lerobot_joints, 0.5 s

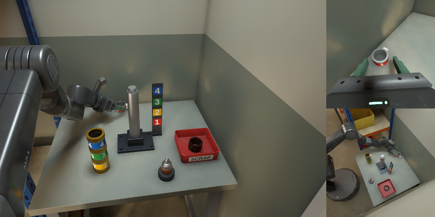R joints -3 82 49 -80 36 -69, 885 -101 37, 56 -55 -62, -70 -71 0, 72. Torso joints 476. Base. Camera 18 -216 605, 82 -10 -56, -11 -99 3
{"j1.pos": -2.8, "j2.pos": 82.2, "j3.pos": 49.2, "j4.pos": -79.6, "j5.pos": 36.0, "j6.pos": -68.9, "grip.pos": 65, "t1.pos": 476.3, "forward.pos": 0.0, "left.pos": 0.0, "turn_left.pos": 0.0}

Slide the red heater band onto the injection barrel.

{"j1.pos": -1.4, "j2.pos": 85.3, "j3.pos": 43.0, "j4.pos": -76.1, "j5.pos": 35.3, "j6.pos": -74.6, "grip.pos": 65, "t1.pos": 476.4, "forward.pos": -0.2, "left.pos": 0.2, "turn_left.pos": 0.0}
